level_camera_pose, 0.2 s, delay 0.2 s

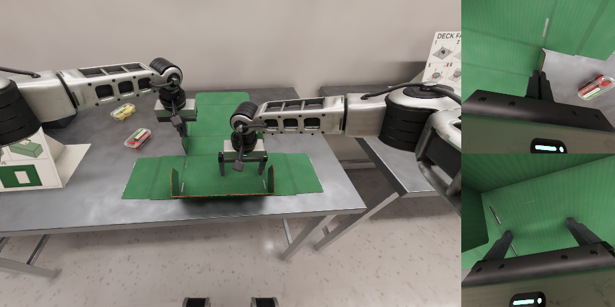R 35 464 342, 0 100 0, -100 0 -3, 110. L -157 399 453, -1 99 12, -100 0 -4, 3. Base. Head 0 48. Camera 479, 0 74 67, 100 0 0
R509616336500600500400500497110 L461600363499599512400500496003 B500500500 E500500

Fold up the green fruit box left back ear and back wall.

R509620336500600500400500497110 L461599350500600504400500497004
